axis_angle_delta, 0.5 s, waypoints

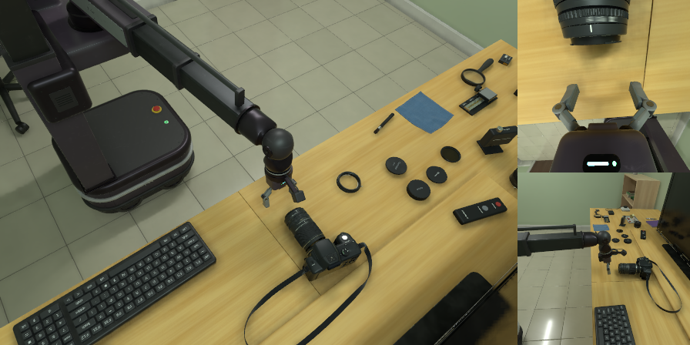R 175 -888 30, -1 -21 -98, -100 7 0, 70. Camera -204 -1237 889, 37 43 -82, 81 -59 5

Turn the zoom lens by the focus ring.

position: -0.2 -9.5 5.3; rotation: -1.00 0.08 0.01 33.3
